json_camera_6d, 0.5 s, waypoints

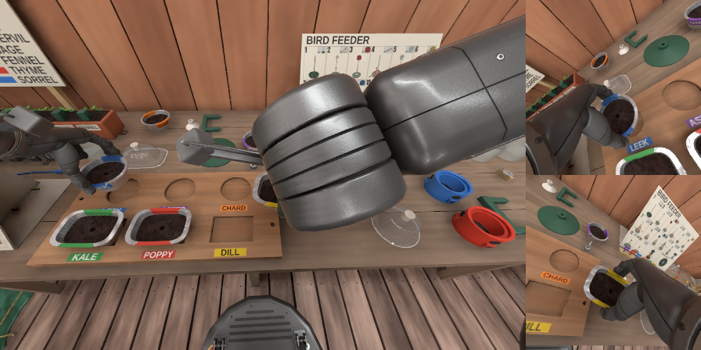R 42 31 327, 0 63 77, 20 -76 62, 65, tips 14 6 125, 23 87 125, 6 85 125, -10 43 55, -22 42 50. L -356 -8 389, 4 66 75, 6 75 -66, 84, tips 15 2 125, 24 -99 125, 6 -95 125, -10 -43 56, -22 -42 50. Base. Camera 395, 1 -63 -77
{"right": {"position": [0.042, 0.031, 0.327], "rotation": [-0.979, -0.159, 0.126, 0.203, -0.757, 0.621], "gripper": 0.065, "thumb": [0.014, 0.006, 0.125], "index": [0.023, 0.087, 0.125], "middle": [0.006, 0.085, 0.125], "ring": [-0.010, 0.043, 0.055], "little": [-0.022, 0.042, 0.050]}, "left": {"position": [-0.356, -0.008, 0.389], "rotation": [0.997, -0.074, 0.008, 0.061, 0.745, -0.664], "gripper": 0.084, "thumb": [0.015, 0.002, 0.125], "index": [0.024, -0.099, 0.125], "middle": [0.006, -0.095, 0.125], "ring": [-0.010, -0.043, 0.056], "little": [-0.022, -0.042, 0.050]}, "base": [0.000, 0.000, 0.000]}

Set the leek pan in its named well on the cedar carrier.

{"right": {"position": [-0.063, 0.065, 0.324], "rotation": [-1.000, 0.007, -0.022, -0.020, -0.773, 0.634], "gripper": 0.050, "thumb": [0.015, 0.017, 0.125], "index": [0.023, 0.079, 0.126], "middle": [0.006, 0.082, 0.125], "ring": [-0.010, 0.043, 0.055], "little": [-0.021, 0.042, 0.051]}, "left": {"position": [-0.356, -0.009, 0.388], "rotation": [0.997, -0.074, 0.008, 0.061, 0.746, -0.663], "gripper": 0.069, "thumb": [0.016, -0.012, 0.126], "index": [0.023, -0.091, 0.126], "middle": [0.006, -0.090, 0.125], "ring": [-0.010, -0.043, 0.055], "little": [-0.021, -0.041, 0.051]}, "base": [0.000, 0.000, 0.000]}
